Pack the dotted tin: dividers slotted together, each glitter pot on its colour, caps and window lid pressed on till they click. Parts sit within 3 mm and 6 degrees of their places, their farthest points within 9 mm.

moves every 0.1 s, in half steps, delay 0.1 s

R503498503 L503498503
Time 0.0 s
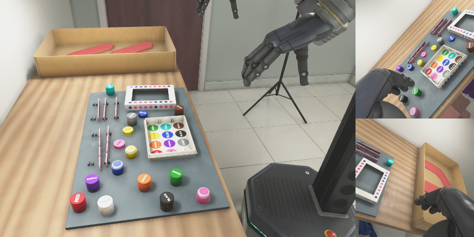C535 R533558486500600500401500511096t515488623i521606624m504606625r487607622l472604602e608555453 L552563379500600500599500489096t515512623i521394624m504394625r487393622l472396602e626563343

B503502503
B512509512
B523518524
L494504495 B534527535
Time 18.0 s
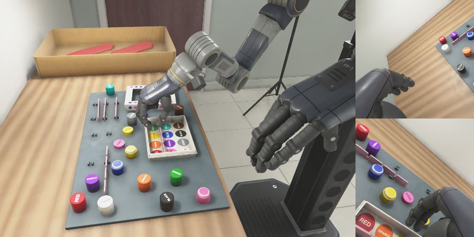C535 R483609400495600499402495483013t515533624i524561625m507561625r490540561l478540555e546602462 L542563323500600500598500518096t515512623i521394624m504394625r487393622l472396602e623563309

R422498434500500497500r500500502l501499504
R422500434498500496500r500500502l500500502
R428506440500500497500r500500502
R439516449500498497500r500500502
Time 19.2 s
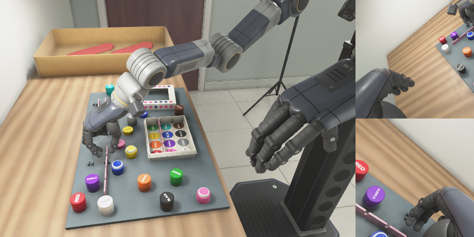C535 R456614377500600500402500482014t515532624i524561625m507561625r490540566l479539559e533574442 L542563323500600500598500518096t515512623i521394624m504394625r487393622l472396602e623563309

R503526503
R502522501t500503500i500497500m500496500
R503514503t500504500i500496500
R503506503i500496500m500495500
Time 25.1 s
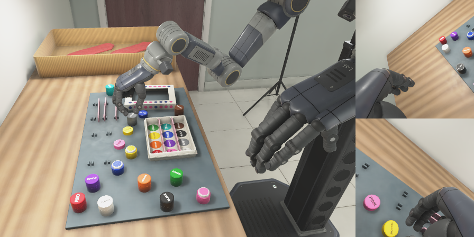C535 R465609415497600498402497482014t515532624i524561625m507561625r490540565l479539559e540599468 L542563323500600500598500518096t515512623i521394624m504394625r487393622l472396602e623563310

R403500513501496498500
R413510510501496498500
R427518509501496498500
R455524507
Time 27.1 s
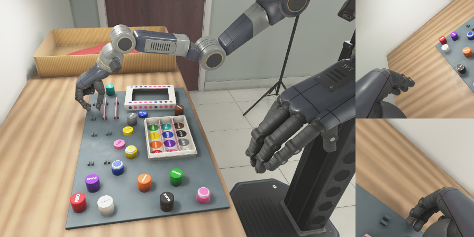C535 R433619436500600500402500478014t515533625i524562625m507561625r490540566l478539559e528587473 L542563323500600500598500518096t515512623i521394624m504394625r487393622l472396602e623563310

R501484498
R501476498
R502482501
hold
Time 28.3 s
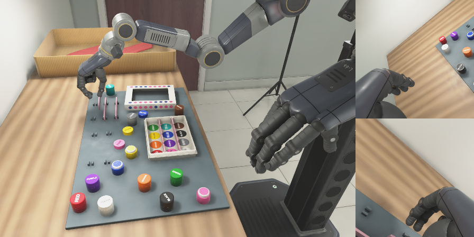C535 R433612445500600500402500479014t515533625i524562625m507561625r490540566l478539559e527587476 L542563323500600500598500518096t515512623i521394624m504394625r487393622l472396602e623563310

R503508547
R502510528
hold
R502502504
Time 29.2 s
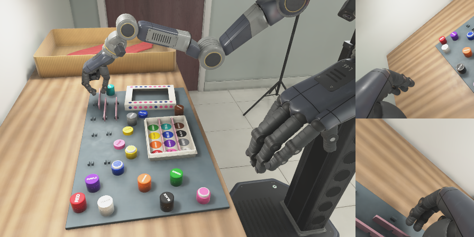C535 R433616454500600500402500479014t515533625i524562625m507561625r490540566l478539559e529589481 L542563323500600500598500518096t515512623i521394624m504394625r487393622l472396602e623563310

R502520501500500500500t500505500i500497501m500497501
R502514501m500496501
R502506501t500505500i500495500m500495500
Rt500505500i500493500m500494500
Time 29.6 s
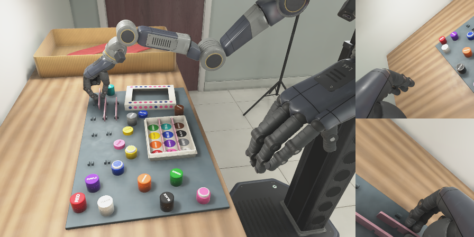C535 R433620454500600500402500480008t515536625i524560626m507559626r490540566l478539559e530591480 L542563323500600500598500518096t515512623i521394624m504394625r487393622l472396602e623563310

Rt500505500i500493500m500494500
Rt499505500i500494500m500495500
Rt500504498i499498498m500498498
R503498503t501510496i499496497m499496497r500500498l500500499
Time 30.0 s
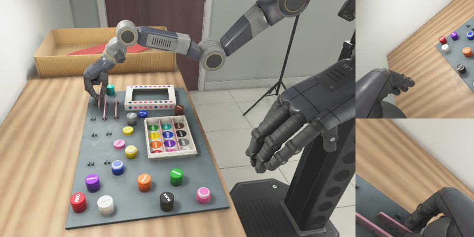C535 R433620453500600500402500480000t515539625i524554627m507554626r490540566l478539559e530591480 L542563323500600500598500518096t515512623i521394624m504394625r487393622l472396602e623563310

R503486503t502516493i498494497m499494496r500500497l501500497
R502466501i498493497
R507442495500494500500i498492497m499493496r500500497
R517430486500488500500r500500497l501500498
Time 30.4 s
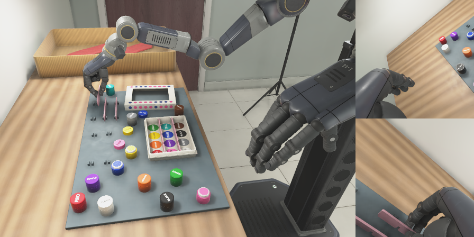C535 R433615453500600500402500479000t515541624i523554625m506554625r490540563l479540557e530590480 L542563323500600500598500518096t515512623i521394624m504394625r487393622l472396602e623563310

R534444471500478500500l500500498
R548468459500468500500m500493497r500500497l500500498e505506504
R553486453498464499500l500500498
R554496454498464499500r500501497l500501498
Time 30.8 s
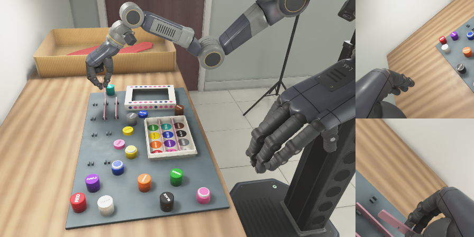C535 R441605446500600500408500461000t515541624i523554625m506554625r490540560l479540554e529589480 L542563323500600500598500518096t515512623i521394624m504394625r487393622l472396602e623563310

R554500451500464500500
R554500451500464500500
R553498453498464499500t501514495r499501498l500501498
R553498453498464499500
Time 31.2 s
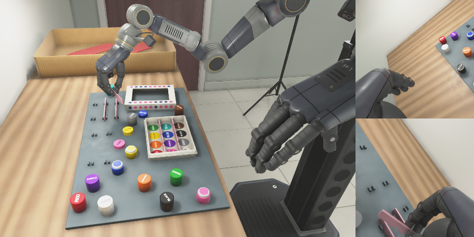C535 R452605435500600500422500438000t515541624i523554625m506554625r490541558l479541552e532593480 L542563323500600500598500518096t515512623i521394624m504394625r487393622l472396602e623563310

R553498453500464500500
R554498454500464500500
R554498454498464499500r500502499
R553500453498464499500
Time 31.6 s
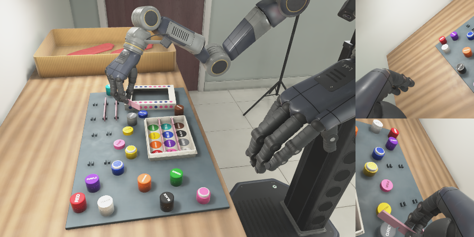C535 R464605424500600500442500419000t515541624i523554625m506554625r490542556l478541551e534594478 L542563323500600500598500518096t515512623i521394624m504394625r487393622l472396602e623563310

R553500453500464500500
R553498453500464500500
R553498453498464499500
R553498453498464499500
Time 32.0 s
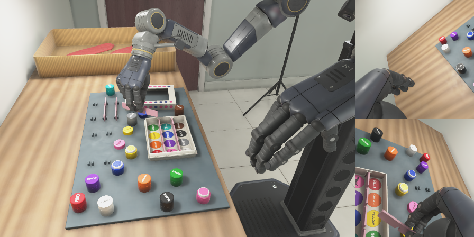C535 R475605413500600500466500406000t515541624i523554625m506554625r490543556l478541551e535595475 L542563323500600500598500518096t515512623i521394624m504394625r487393622l472396602e623563310

R553498453500464500500
R553498453500464500500
R553498453498464499500
R553502453498466499500
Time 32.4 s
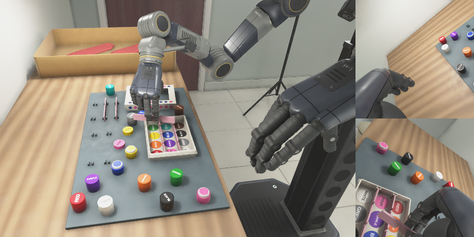C535 R486605402500600500493500400000t515541624i523554625m506554625r490543556l478541551e535594471 L542563323500600500598500518096t515512623i521394624m504394625r487393622l472396602e623563310

R549514457500468500500
R544528464500472500500
R528532479500482500500
R511528493
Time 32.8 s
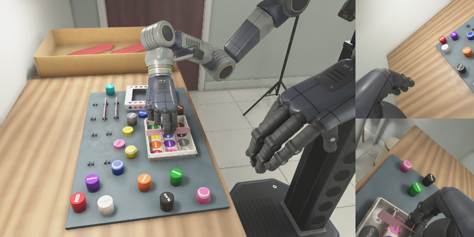C535 R496609393500600501516500401000t515541624i523554625m506554625r490543556l478541551e535593466 L542563323500600500598500518096t515512623i521394624m504394625r487393622l472396602e623563310

R504518501
R503506503497500500500
hold
hold
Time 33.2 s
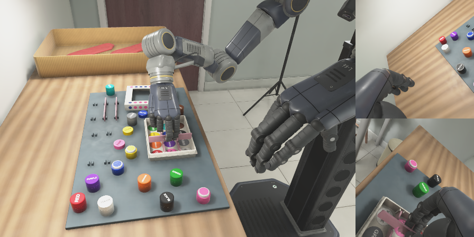C535 R497613392500600500517500401000t515541624i523554625m506554625r490543556l478541551e537595466 L542563323500600500598500518096t515512623i521394624m504394625r487393622l472396602e623563310

R502500504490498499500
R504504508480496499500
R504510508484496500500
R502512504
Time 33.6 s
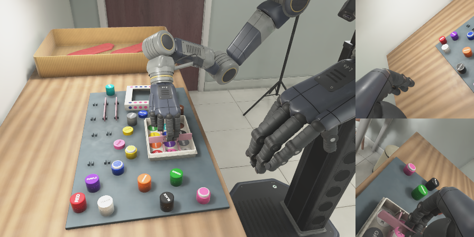C535 R497613393501600491519491402000t515541624i523554625m506554625r490543556l478541551e539597468 L542563323500600500598500518096t515512623i521394624m504394625r487393622l472396602e623563310

R502516501
R502518501
R502520501
R503520503
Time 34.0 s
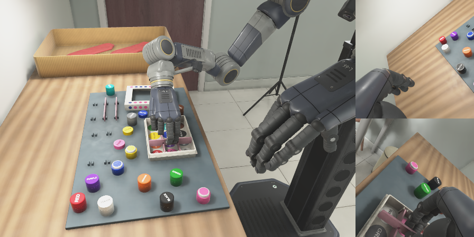C535 R497617392501599490520490402000t515541624i523554625m506554625r490543556l478541551e540599469 L542563323500600500598500518096t515512623i521394624m504394625r487393622l472396602e623563310

R502516504
R500508503
R502504501
hold
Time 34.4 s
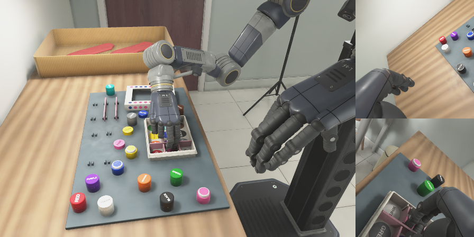C535 R497619393501599490520490402000t515541624i523554625m506554625r490543556l478541551e541600469 L542563323500600500598500518096t515512623i521394624m504394625r487393622l472396602e623563310

hold
R500500503t501511496i499495498m499494497
Rt500504499i500498499m500498499
R502498501t500499500i500501500m500501500
R502496501t500498500i500502500m500502500
R502492501t500497500i500503500m500503500
R500484503t500496500i500504500m500504500
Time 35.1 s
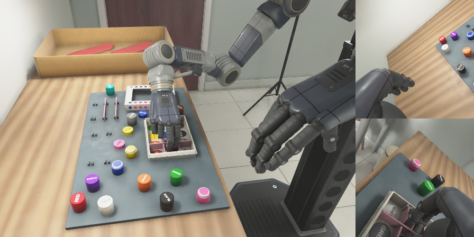C535 R497619393501600490520490402001t515539624i524556625m506555625r490543556l478541551e541600469 L542563323500600500598500518096t515512623i521394624m504394625r487393622l472396602e623563310

R500464503t500495500i500504500m500504500r500498504l500500503
R496450507500504500500i500503500m500504500l500499503
R482454519500518500500t500497500i500503500r500498507l501498506
R466470531502530501500t500498500r500500504l500499504
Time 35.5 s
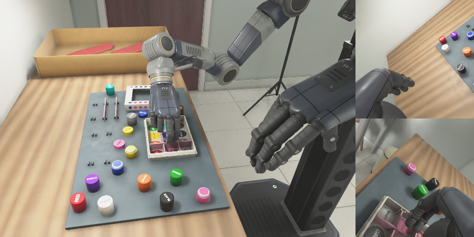C535 R497613393500600490518490402010t515534624i524560625m506560625r490542558l478541553e539598468 L542563323500600500598500518096t515512623i521394624m504394625r487393622l472396602e623563310

R459484536503536500500i500501500r500500503l500500503
R456494536503538500500r500500502l500500502
R456500536503538500500r500500502
R455500538503536500500r500500502
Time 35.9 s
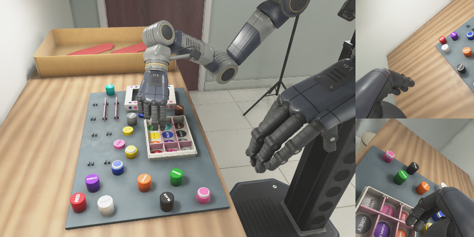C535 R488608400498600492493492401014t515533624i524562625m506561625r490541563l478540557e539598471 L542563323500600500598500518096t515512623i521394624m504394625r487393622l472396602e623563310

R458498538501536498500r500500502l501500501
R458498538501538498500
R458500538503538500500r500499501
R456498536503536500500r500499501l500499501
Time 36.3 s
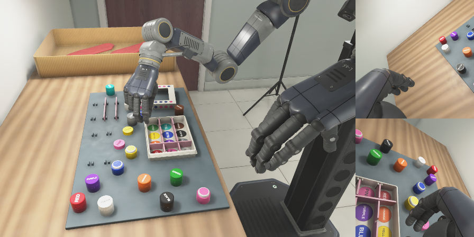C535 R478609408498600494465494406014t515533624i524562625m506561625r490541565l479540559e539599473 L542563323500600500598500518096t515512623i521394624m504394625r487393622l472396602e623563310

R455498538503536500500
R455498538503538500500
R456498536500538500500
R456498536500538500500
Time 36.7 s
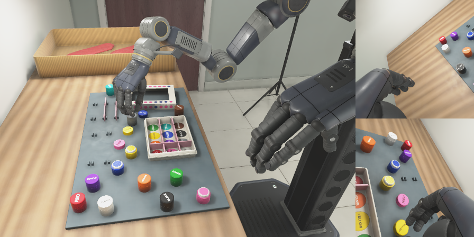C535 R468609416497600497441496420014t515533624i524562625m506561625r490540566l478539560e539599474 L542563323500600500598500518096t515512623i521394624m504394625r487393622l472396602e623563310

R455500538501536498500
R455498538501536498500
R458498538501538498500
R458498538503538500500
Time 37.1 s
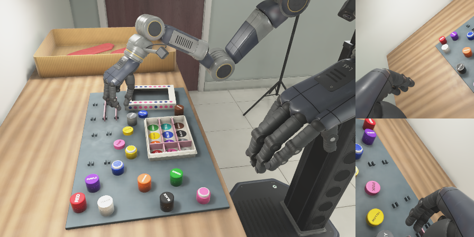C535 R458609424498600498421497439014t515533624i524562625m506561625r490540566l478539560e537597475 L542563323500600500598500518096t515512623i521394624m504394625r487393622l472396602e623563310

R456500536501536498500
R456502536501536498500
R456506536501538498500
R460514535501534498500
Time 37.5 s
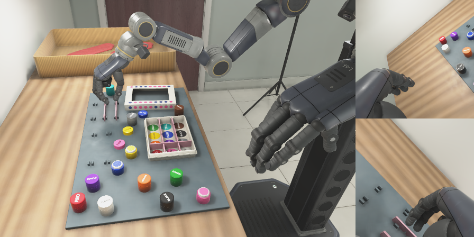C535 R448609432499600500407499464014t515533624i524562625m506561625r490540566l478539560e534594474 L542563323500600500598500518096t515512623i521394624m504394625r487393622l472396602e623563310

R474522525500524500500
R487526515500512500500
R498516506
R500504503
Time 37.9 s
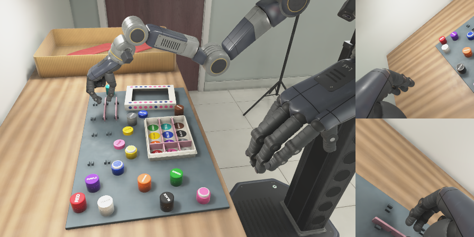C535 R442613437500600500402500482014t515533624i524562625m506561625r490540566l478539560e532592473 L542563323500600500598500518096t515512623i521394624m504394625r487393622l472396602e623563310

hold
hold
R503510503
R504522501500502500500
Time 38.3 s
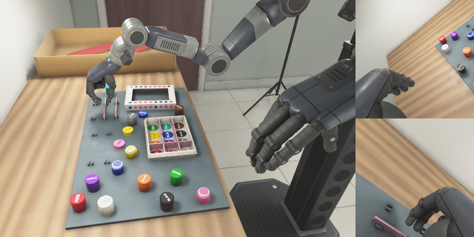C535 R442614437500600500402500482014t515533624i524562625m506561625r490540566l478539560e532592473 L542563323500600500598500518096t515512623i521394624m504394625r487393622l472396602e623563310

R503528503
R502522501t500503500i500496500m500496500
R502514501t500504500i500495500m500495500
Rt500504500i500495500m500495500
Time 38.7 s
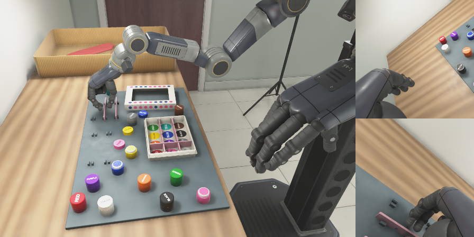C535 R442620437500600500401500483011t515534624i524560625m506560625r490540566l478539560e534594474 L542563323500600500598500518096t515512623i521394624m504394625r487393622l472396602e623563310

Rt500504500i500495500m500495500
R502500501t500504500i500495500m500495500
Rt500504500i500495500m500495500
Rt500501500m500499500
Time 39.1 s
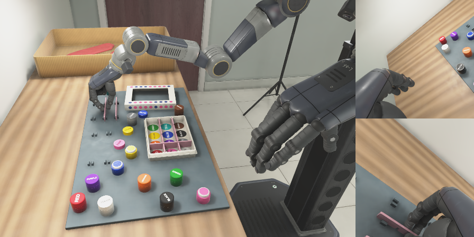C535 R442620437500600500401500483001t515538624i524554626m506554626r490540566l478539560e534594474 L542563323500600500598500518096t515512623i521394624m504394625r487393622l472396602e623563310

R503496503t501505498i499497499m500497498r500500499l500501499
R504484501500498500500t501512495i498495497m499495496r500500497l501501498
R506468500499496502500t502516494i498493497m499493496l501501497
R518454491499486502500i498493497r500500497
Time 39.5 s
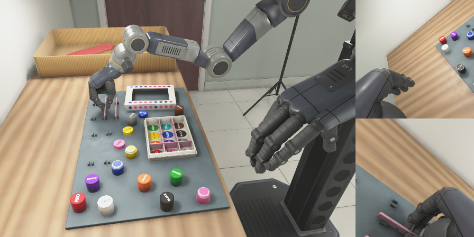C535 R442618437500600500402500482000t515539624i523553625m506553625r490540565l479539558e534594474 L542563323500600500598500518096t515512623i521394624m504394625r487393622l472396602e623563310

R531450485500476500500m500493497r500500497l501500498
R539464478500468500500i498492497r500500497l500500498
R543482474500464500500t501513495r500500497l500500498
R546494473500464500500r500500497l500500498
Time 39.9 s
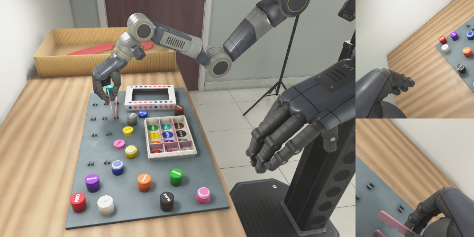C535 R449610433500600500407500463000t515540624i523553626m506553625r490540561l479540555e534594474 L542563323500600500598500518096t515512623i521394624m504394625r487393622l472396602e623563310

R545496475500464500500
R545498475500462500500r500501497l500501498
R545500475500462497500
R545500475498464499500e504504508
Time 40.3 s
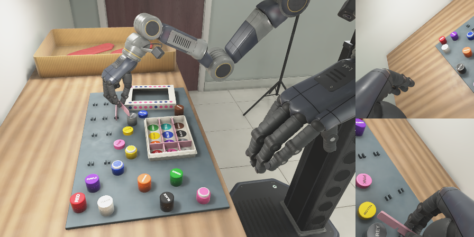C535 R458609426499600501421500439000t515540624i523553626m507553625r490540558l479540553e537597475 L542563323500600500598500518096t515512623i521394624m504394625r487393622l472396602e623563310

R545498475500464500500r500501499l500501498e502504507
R545500475500464500500
R546500473498464499500
R546498473498464499500r499501499
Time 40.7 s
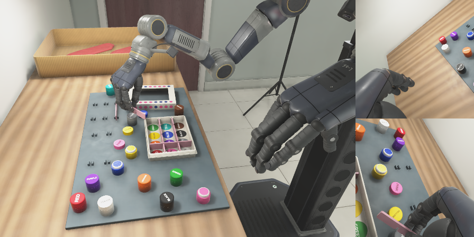C535 R468609420499600501440500420000t515540624i523553626m507553625r490541557l478541551e538598476 L542563323500600500598500518096t515512623i521394624m504394625r487393622l472396602e623563310

R544498472500462500500
R545498475500462500500
R545498475498464499500
R545500475498464499500
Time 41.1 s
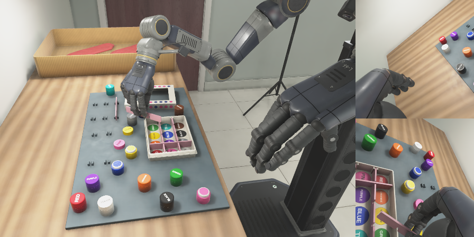C535 R477609414499600500465500406000t515540624i523553626m507553625r490542556l478542551e538598475 L542563323500600500598500518096t515512623i521394624m504394625r487393622l472396602e623563310

R546500473500464500500
R544498472500464500500
R545500475501464498500
R545504475500464500500
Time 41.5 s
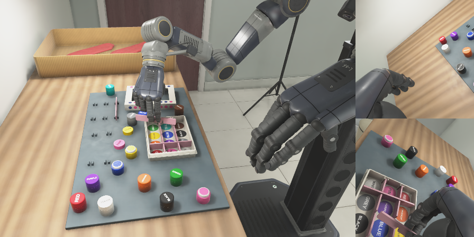C535 R487609407499600500492500400000t515540624i523553626m507553625r490542556l478542551e538598473 L542563323500600500598500518096t515512623i521394624m504394625r487393622l472396602e623563309

R542508475500464500500
R533514483498474499500
R521516491498484499500
R511512496
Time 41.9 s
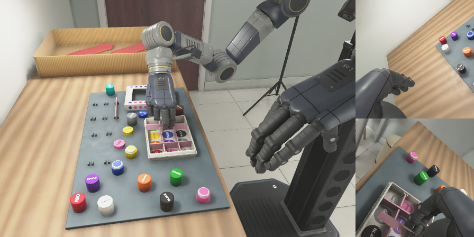C535 R495612402500600500515500401000t515540624i523553626m507553625r490542556l478542551e538597471 L542563323500600500598500518096t515512623i521394624m504394625r487393622l472396602e623563309

R504502501500498500500
hold
R500498503
R500500503498500499500
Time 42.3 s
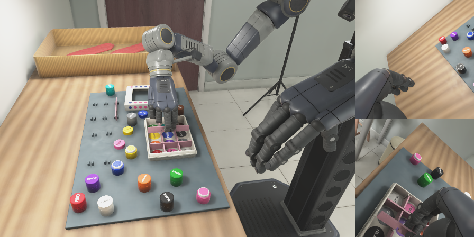C535 R495613402500600500517500401000t515540624i523553626m507553625r490542556l478542551e538598471 L542563323500600500598500518096t515512623i521394624m504394625r487393622l472396602e623563309

R499502504488498495500
R499504507480496493500
R500508506
R503510503494498498500
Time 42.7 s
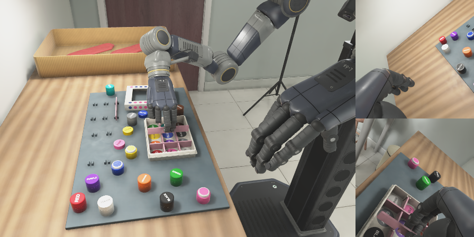C535 R495614402503600491519491402000t515540624i523553626m507553625r490542556l478542551e540599472 L542563323500600500598500518096t515512623i521394624m504394625r487393622l472396602e623563309

R502514501
R500518503500500500500
R502518504
R503518503
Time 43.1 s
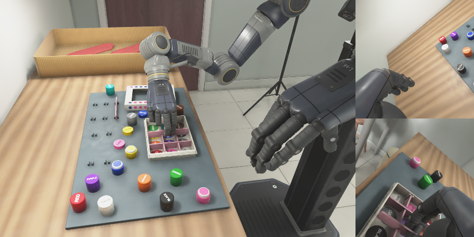C535 R495617402504599490519489402000t515540624i523553626m507553625r490542556l478542551e541600473 L542563323500600500598500518096t515512623i521394624m504394625r487393622l472396602e623563310

R503516503
R502510501
hold
hold
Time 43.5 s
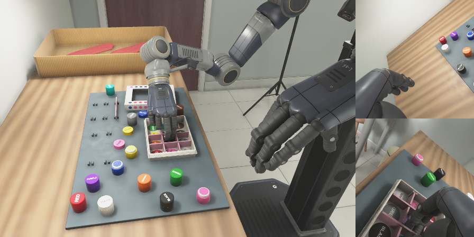C535 R495619402504599490519490402000t515540624i523553625m507553625r490542556l478542551e542601473 L542563323500600500598500518096t515512623i521394624m504394625r487393622l472396602e623563309

R500500503t500506498i499496498m499496498
R500498503t501500500i500500501m500499500
Rt500499500i500502500m500502500
R502496501t500497500i500503500m500503500
R503492503t500496500i500504499m500504500
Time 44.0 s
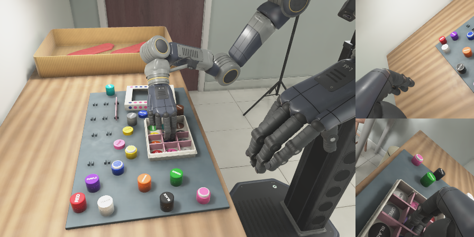C535 R495619402504599490519490402001t515538624i523554627m507554626r490542556l478542551e542601473 L542563323500600500598500518096t515512623i521394624m504394625r487393622l472396602e623563309

R502482501t500496500i500504500m500504500
R500464503500502500500t500498500i500505500m500505500r500499502l500499501
R498450506500504500500t500498500i500504500m500504500r500498506l501498506
R484456516502516501500l500499504
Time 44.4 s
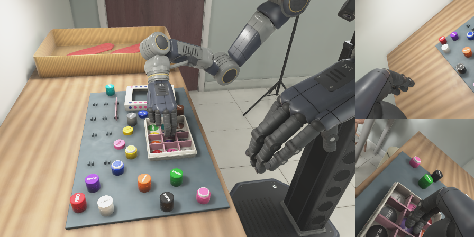C535 R495615402504599490519490402009t515534624i523559626m506559625r490542556l478541551e541600472 L542563323500600500598500518096t515512623i521394624m504394625r487393622l472396602e623563309

R471472525502530501500t500498501l500499503
R466486531502536501500r500500502l500500502
R466496531503538500500r500500502
R466500531503538500500
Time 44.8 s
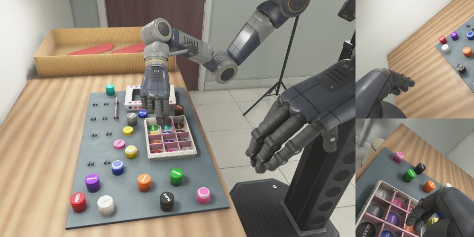C535 R490609407501600491500491400014t515532625i523561626m506561625r490540562l478540556e540600474 L542563323500600500598500518096t515512623i521394624m504394625r487393622l472396602e623563309

R464498530502536501500r500500502l501500502
R464498530502536501500r500500502
R466500531503538500500r500500502
R466500531503538500500l500500501
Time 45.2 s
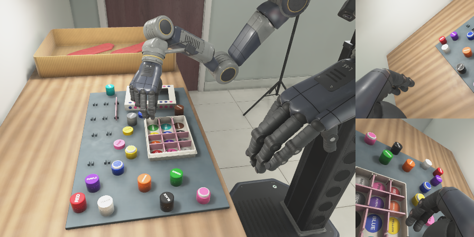C535 R481609413499600493472493404014t515532625i523561626m506561625r490540564l479540558e541601476 L542563323500600500598500518096t515512623i521394624m504394625r487393622l472396602e623563309

R464498530503536500500r500500501
R464498530503536500500
R464498530503538500500l500499501
R466498531503538500500
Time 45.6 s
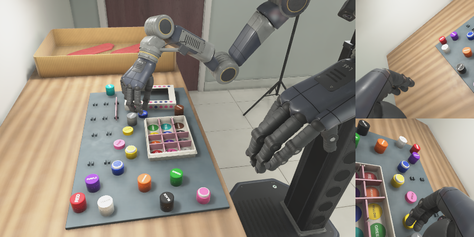C535 R473609420498600495447495416014t515532625i523561626m506561625r490540566l478540559e542601477 L542563323500600500598500518096t515512623i521394624m504394625r487393622l472396602e623563310

R466498531501536498500
R464498530500536500500l501500500
R464500530503538500500
R464500530503538500500
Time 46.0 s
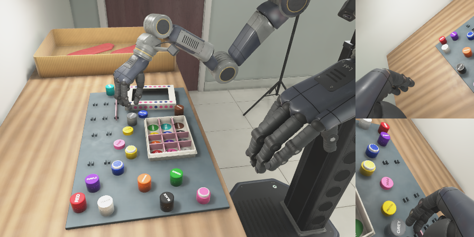C535 R465609426498600497425496434014t515532625i523561626m506561625r490540566l478539560e541601477 L542563323500600500598500518096t515512623i521394624m504394625r487393622l472396602e623563310

R464498530503536500500
R466500531501536498500
R464500530501536498500
R464508530501536498500
